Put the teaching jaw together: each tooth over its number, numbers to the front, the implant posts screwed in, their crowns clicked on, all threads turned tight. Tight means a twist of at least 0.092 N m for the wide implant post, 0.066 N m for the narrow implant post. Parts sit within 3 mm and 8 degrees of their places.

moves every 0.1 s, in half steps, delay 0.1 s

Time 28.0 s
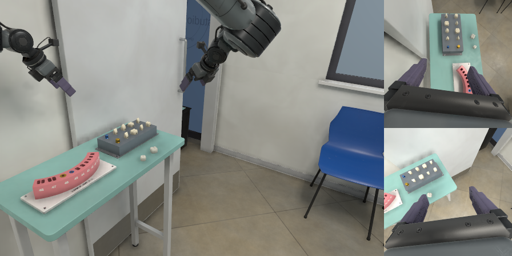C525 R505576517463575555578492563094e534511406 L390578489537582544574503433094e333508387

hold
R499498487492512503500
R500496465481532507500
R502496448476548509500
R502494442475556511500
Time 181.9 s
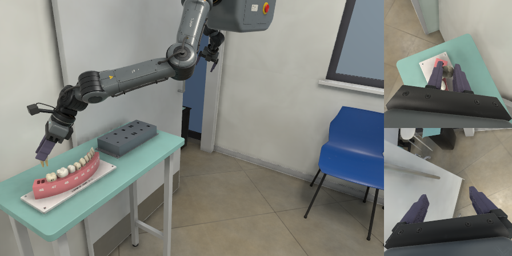C525 R525593680474584548593535490094e561497708 L385617434449583476457500590026e494544473

L493518477
hold
L501502498500500500500
hold
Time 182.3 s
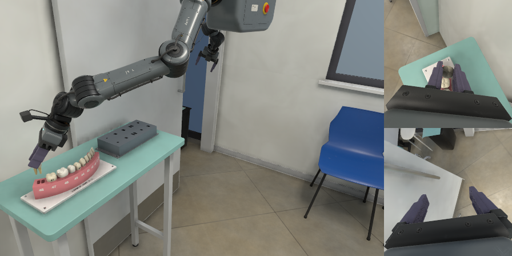C525 R525592680474584548593535490094e561497708 L384620430449582476458500591026e488542472

hold
L499518502
L501536503
L501538503
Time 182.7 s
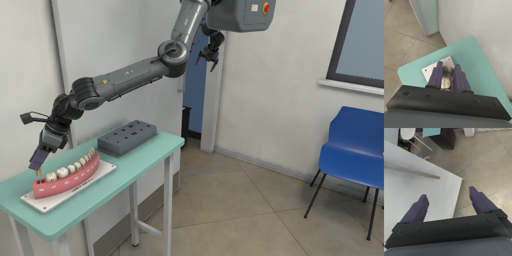C525 R525592680474584548593535490094e561497708 L384624430449582476458500591026e487542473

L502534501
L500528500
L500524500
L500524500
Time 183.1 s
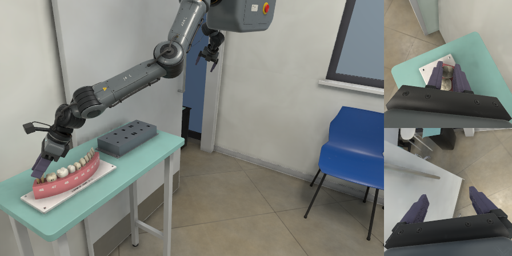C525 R525592680474584548593535490094e561497708 L384631430449582476458500591026e484543476

L500522500
L500518500
L498514499
hold
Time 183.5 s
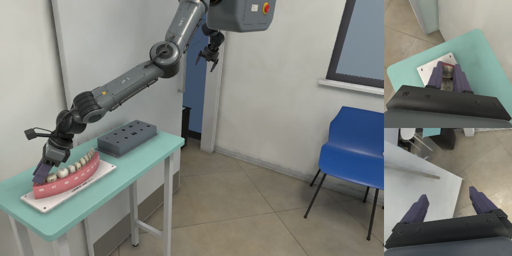C525 R525592680474584548593535490094e561497708 L384635430449582476458500591026e481544477

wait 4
L502502501500500500510
L502502501500500500509
hold
hold
hold
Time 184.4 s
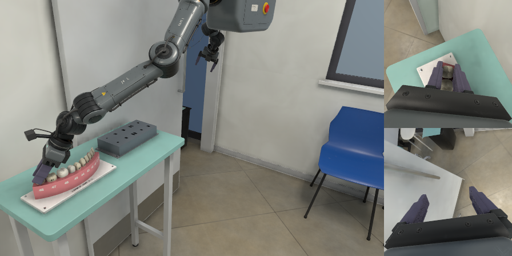C525 R525593680474584548593535490094e561497708 L384635430448582476458500591026e481544477

hold
L498490499
L498472499
L501452503501496498535e532498488
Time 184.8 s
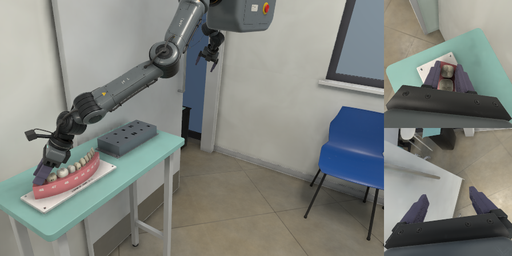C525 R525592680474584548593535490094e561497708 L384634430449582476458500591035e482543476

L505432504503486497500e540502489
L514424517503476497500
L526424534502470496500
L539436550502468496500
